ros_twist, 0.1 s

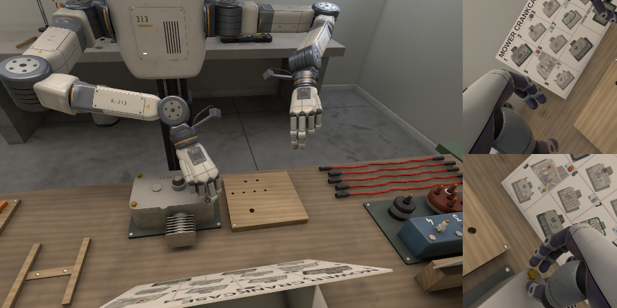R 561 101 120, 3 2 -100, 90 44 4, 18, tips 15 31 124, 24 63 125, 6 63 125, -10 40 66, -21 39 60. L 490 361 218, 32 10 -94, -86 44 -25, 50, tips 15 -15 124, 24 -79 126, 6 -79 125, -10 -40 66, -21 -39 60. Base. Camera 991 80 604, -76 14 -63, 16 99 3

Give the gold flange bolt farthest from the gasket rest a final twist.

right_twist: {linear: {x: -0.020, y: 0.006, z: 0.081}, angular: {x: -0.06, y: -0.07, z: 0.26}}
right_gripper: {position: 0.018}
right_thumb: {thumb_x: 0.000, thumb_y: 0.000, thumb_z: 0.000}
right_index: {index_x: 0.000, index_y: 0.000, index_z: 0.000}
right_middle: {middle_x: 0.000, middle_y: 0.000, middle_z: 0.000}
right_ring: {ring_x: 0.000, ring_y: 0.000, ring_z: 0.000}
right_little: {little_x: 0.000, little_y: 0.000, little_z: 0.000}
left_twist: {linear: {x: 0.000, y: 0.000, z: 0.000}, angular: {x: 0.00, y: 0.00, z: 0.00}}
left_gripper: {position: 0.050}
left_thumb: {thumb_x: 0.000, thumb_y: 0.000, thumb_z: 0.000}
left_index: {index_x: 0.000, index_y: 0.000, index_z: 0.000}
left_middle: {middle_x: 0.000, middle_y: 0.000, middle_z: 0.000}
left_ring: {ring_x: 0.000, ring_y: 0.000, ring_z: 0.000}
left_little: {little_x: 0.000, little_y: 0.000, little_z: 0.000}
cmd_vel: {linear: {x: 0.000, y: 0.000}, angular: {z: 0.00}}
